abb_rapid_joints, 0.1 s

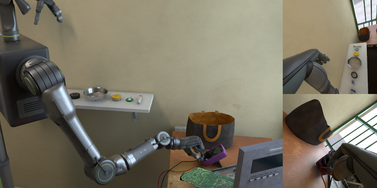R joints 15 14 83 -30 -39 27, 740 -444 53, 42 -43 -80, 86 -9 50, 0, tips 11 48 146, 21 64 149, 8 54 74, -12 51 67, -26 49 60. L joints 47 130 134 123 -73 48, 336 370 660, 0 0 -100, -100 0 0, 114, tips 18 13 147, 25 -124 148, 5 -124 149, -15 -125 145, -33 -123 122. Torso joints 793. Camera -230 -1247 889, 55 74 -38, 80 -60 0
T_ROB_R: MoveAbsJ [15.2,14.4,83.2,-29.9,-38.9,27.0], vmax, fine, tool0;
T_ROB_R: g_MoveTo 0.0;
T_ROB_R: Set_thumb [11.1,48.0,146.4];
T_ROB_R: Set_index [20.6,63.5,148.7];
T_ROB_R: Set_middle [7.9,53.8,74.3];
T_ROB_R: Set_ring [-11.7,50.8,66.5];
T_ROB_R: Set_little [-25.8,49.4,60.3];
T_ROB_L: MoveAbsJ [46.8,129.6,133.5,123.2,-72.7,48.1], vmax, fine, tool0;
T_ROB_L: g_MoveTo 114.2;
T_ROB_L: Set_thumb [17.9,12.6,147.0];
T_ROB_L: Set_index [25.1,-124.1,148.4];
T_ROB_L: Set_middle [4.8,-124.5,149.1];
T_ROB_L: Set_ring [-14.9,-125.3,144.6];
T_ROB_L: Set_little [-33.4,-123.0,122.4];
Set_torso [792.9];

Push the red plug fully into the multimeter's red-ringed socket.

T_ROB_R: MoveAbsJ [15.6,12.0,79.9,-43.5,-39.7,45.0], vmax, fine, tool0;
T_ROB_R: Set_thumb [22.1,78.9,132.5];
T_ROB_R: Set_index [25.2,33.7,132.9];
T_ROB_R: Set_middle [7.9,53.0,74.9];
T_ROB_R: Set_ring [-12.1,51.4,66.6];
T_ROB_R: Set_little [-25.3,49.3,60.4];
T_ROB_L: MoveAbsJ [45.8,130.7,133.3,123.7,-71.5,47.4], vmax, fine, tool0;
